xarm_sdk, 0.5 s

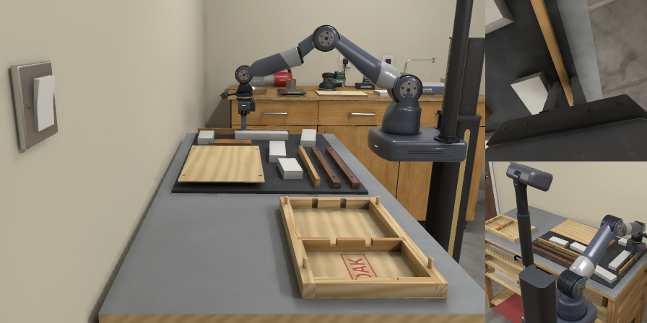R 682 -52 30, 0 0 -100, -3 -100 0, 22. Base. Camera 710 1787 409, -1 -96 -27, -100 1 1
arm.set_servo_cartesian([681.6, -51.7, 29.9, -180.0, 0.1, -1.6])
arm.set_gripper_position(168)
base.move(0.0, 0.0, 0.0)

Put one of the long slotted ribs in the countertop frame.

arm.set_servo_cartesian([681.7, -51.6, 30.5, -180.0, 0.0, -1.6])
arm.set_gripper_position(0)
base.move(-0.1, -0.2, 0.0)
